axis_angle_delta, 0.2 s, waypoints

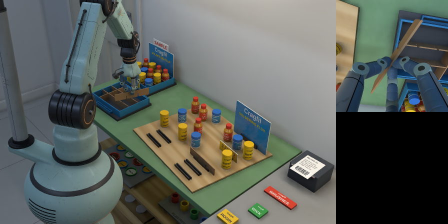R 487 105 133, 0 0 -100, 66 76 0, 0, tips 0 -9 147, 6 4 146, -6 4 146. Base. Camera -823 -794 1064, 73 40 -55, 48 -88 0

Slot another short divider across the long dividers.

position: 2.3 4.6 -0.4; rotation: 0.03 -0.05 1.00 8.5; gripper: 0.1; thumb: 0.0 1.5 -0.8; index: -0.8 -1.1 -0.6; middle: 0.9 -1.1 -0.7
base: 0.0 0.0 0.0
